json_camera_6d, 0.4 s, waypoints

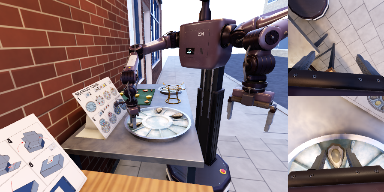R -64 168 887, 5 94 33, -31 -30 90, 52. L 381 94 548, 5 94 33, 63 23 -74, 110. Base. Camera 482, -5 -94 -33
{"right": {"position": [-0.064, 0.168, 0.887], "rotation": [-0.948, 0.146, -0.283, -0.314, -0.296, 0.902], "gripper": 0.052}, "left": {"position": [0.381, 0.094, 0.548], "rotation": [0.773, -0.244, 0.585, 0.632, 0.225, -0.741], "gripper": 0.110}, "base": [0.000, 0.000, 0.000]}

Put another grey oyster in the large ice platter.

{"right": {"position": [-0.066, 0.144, 0.884], "rotation": [-0.948, 0.148, -0.282, -0.315, -0.298, 0.901], "gripper": 0.063}, "left": {"position": [0.381, 0.094, 0.548], "rotation": [0.773, -0.243, 0.586, 0.632, 0.224, -0.741], "gripper": 0.110}, "base": [0.000, 0.000, 0.000]}
